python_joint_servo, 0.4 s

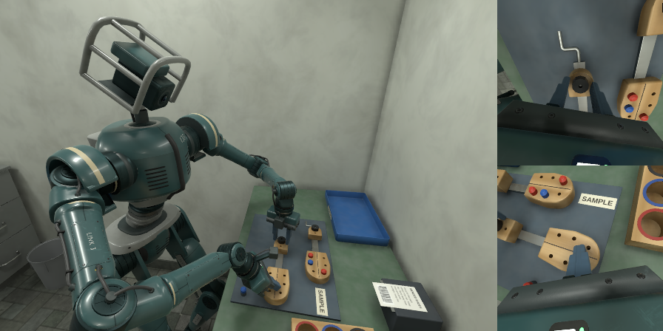R joints 68 28 -100 104 -144 45 51, 471 18 52, 44 46 -77, 71 -70 -1, 0. L joints 39 43 -50 109 -123 101 138, 413 214 59, 0 0 -100, 100 -3 0, 39. Torso joints 406. Base. Camera 645 -484 678, -43 81 -40, 88 47 0
right.servo_j([1.194, 0.495, -1.749, 1.808, -2.520, 0.786, 0.883])
right.gripper.move(0.000)
left.servo_j([0.676, 0.748, -0.871, 1.894, -2.153, 1.754, 2.402])
left.gripper.move(0.039)
torso.move(0.406)
base.move(0.000, 0.000, 0.000)

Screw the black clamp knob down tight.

right.servo_j([1.191, 0.491, -1.753, 1.799, -2.517, 0.783, 0.880])
left.servo_j([0.673, 0.738, -0.863, 1.891, -2.163, 1.770, 2.491])
left.gripper.move(0.000)
